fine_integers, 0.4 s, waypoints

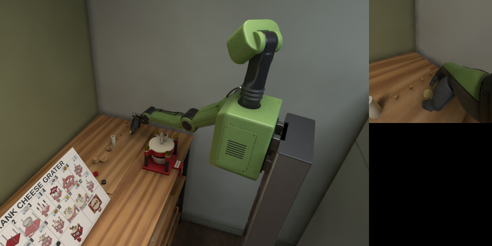R 713 -351 911, 33 26 -91, 61 -79 0, 28, tips 15 17 125, 15 76 125, 6 43 74, -10 40 66. Base. Camera -28 720 1849, 30 -77 -56, -91 -41 9
71274,-35089,91088,-27763,-9497,-6133,2751,1520,1726,12464,1507,7625,12521,635,4329,7444,-1010,4048,6608,0,0,0

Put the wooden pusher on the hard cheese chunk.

71341,-35108,89806,-27674,-9676,-6117,2750,1509,1713,12464,1535,7653,12515,565,4333,7414,-1010,4046,6554,0,0,1
